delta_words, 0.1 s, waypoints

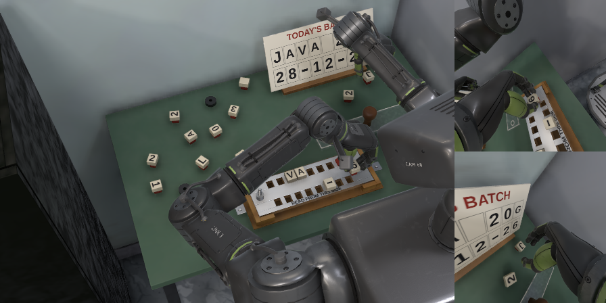R 302 1052 1007, 2 100 -1, 76 -1 65, 35, tips 14 22 124, 24 72 126, 6 72 126, -10 40 66, -21 39 60. L 231 1049 707, -1 100 0, -95 -1 -33, 18, tips 15 -31 124, 24 -63 125, 6 -63 126, -10 -42 56, -22 -42 51. Base. Camera 1130, -4 81 58, 100 5 0

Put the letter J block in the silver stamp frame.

R right 8 down 14 away 12 tipaway 1 cw 3 open 1t500500500i500500500r500500500l500500500 L down 12 tipaway 1 close 15t501488497i499505498m500507497r500500500l501501501 B499499500
